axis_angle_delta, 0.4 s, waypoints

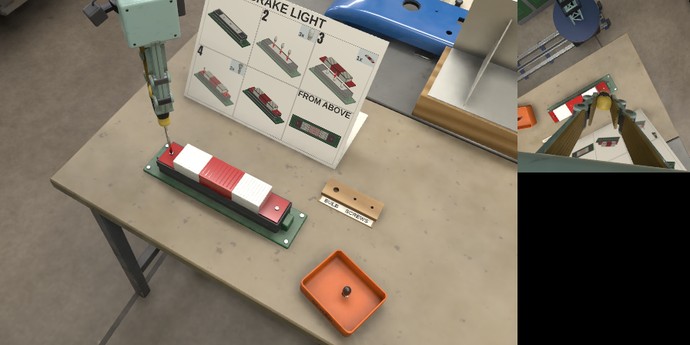R 724 -64 236, -3 0 -100, 61 79 -2, 31. Camera 286 -509 890, 49 26 -83, 51 -86 3

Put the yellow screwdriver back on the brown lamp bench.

position: -1.1 -1.5 4.4; rotation: -0.31 -0.02 0.95 19.2; gripper: 2.3
